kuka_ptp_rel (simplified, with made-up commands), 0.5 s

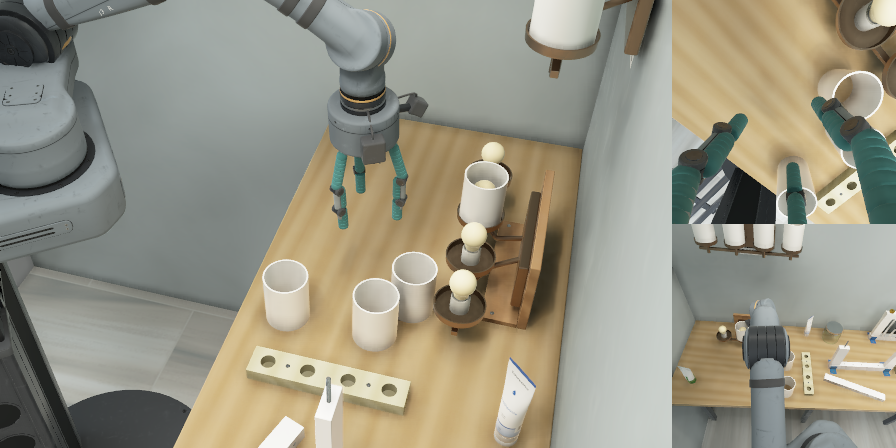R joints -77 109 55 69 -16 62 82, 506 -100 149, 5 -1 -100, 75 -66 4, 81. Torso joints 805. Camera 120 -940 1010, 26 67 -70, 93 -37 0

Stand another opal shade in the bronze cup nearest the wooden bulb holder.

PTP_REL {A1 -2.67, A2 13.11, A3 -6.72, A4 21.71, A5 4.35, A6 -15.58, A7 -31.70}
GRIP(85.7)
